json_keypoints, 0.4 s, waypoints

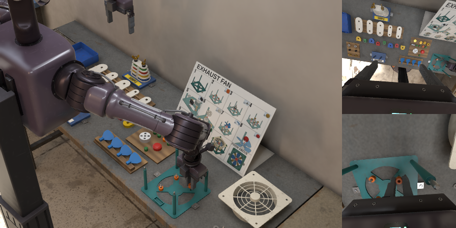R 374 -373 40, 0 0 -100, -9 -100 0, 16. L 510 115 467, 0 0 -100, 0 -100 0, 110. Base. Camera -576 -1173 1452, 55 52 -65, 68 -73 -1
{"right": {"points": [373.9, -373.6, 160.0, 375.5, -355.4, 40.1, 372.4, -390.9, 39.9]}, "left": {"points": [510.4, 114.4, 586.9, 510.3, 49.5, 466.8, 510.4, 179.5, 467.0]}, "base": [0.0, 0.0, 0.000]}

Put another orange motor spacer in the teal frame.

{"right": {"points": [374.2, -373.8, 150.8, 375.4, -360.1, 30.9, 373.1, -386.7, 30.8]}, "left": {"points": [510.7, 114.3, 586.8, 510.5, 49.5, 466.7, 510.6, 179.5, 466.9]}, "base": [-0.1, -0.1, 0.000]}
